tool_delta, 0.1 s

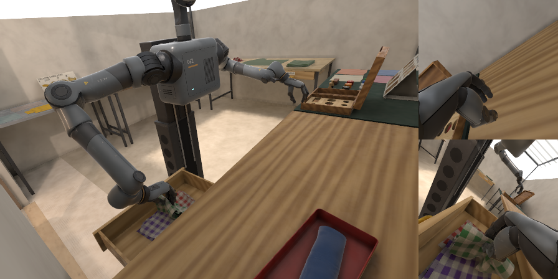R -238 596 625, 18 97 19, 63 -26 73, 1, tips 17 39 122, 24 56 124, 6 57 124, -13 51 121. L 463 416 1145, 18 98 -11, -87 21 44, 28, tips 17 -25 124, 26 -69 125, 6 -69 125, -15 -69 121. Base. Camera 1379, -5 47 88, 99 11 0

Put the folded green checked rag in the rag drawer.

R499484502498501500499t501510497i499492498m500496498r500500500 L500500500500500500501t500500500i500500500m500500500r500500500 B500500500
